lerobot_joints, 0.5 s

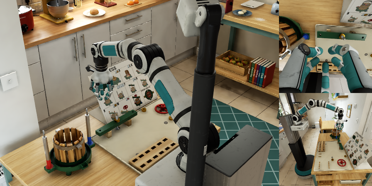R joints 12 51 60 0 69 129, 740 -137 277, 0 1 -100, -77 -63 0, 31, tips 0 -24 146, 23 -7 147, 14 19 146, -14 19 146, -23 -7 147. Torso joints 864. Base. Camera -493 864 1251, 60 -61 -52, -72 -70 0
{"j1.pos": 11.6, "j2.pos": 51.4, "j3.pos": 59.9, "j4.pos": 0.4, "j5.pos": 68.6, "j6.pos": 129.0, "grip.pos": 20, "thumb_x.pos": 0.0, "thumb_y.pos": -23.5, "thumb_z.pos": 146.3, "index_x.pos": 22.8, "index_y.pos": -7.5, "index_z.pos": 146.7, "middle_x.pos": 13.7, "middle_y.pos": 19.0, "middle_z.pos": 146.5, "ring_x.pos": -13.9, "ring_y.pos": 19.2, "ring_z.pos": 146.4, "little_x.pos": -22.9, "little_y.pos": -6.9, "little_z.pos": 146.7, "t1.pos": 863.5, "forward.pos": 0.0, "left.pos": 0.0, "turn_left.pos": 0.0}

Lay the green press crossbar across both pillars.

{"j1.pos": 18.6, "j2.pos": 65.4, "j3.pos": 50.3, "j4.pos": 0.4, "j5.pos": 64.2, "j6.pos": 125.4, "grip.pos": 20, "thumb_x.pos": 0.0, "thumb_y.pos": -23.6, "thumb_z.pos": 146.3, "index_x.pos": 22.4, "index_y.pos": -7.4, "index_z.pos": 146.7, "middle_x.pos": 13.6, "middle_y.pos": 18.7, "middle_z.pos": 146.0, "ring_x.pos": -13.7, "ring_y.pos": 19.8, "ring_z.pos": 146.4, "little_x.pos": -23.1, "little_y.pos": -6.9, "little_z.pos": 146.6, "t1.pos": 863.6, "forward.pos": 0.2, "left.pos": -0.1, "turn_left.pos": 0.0}
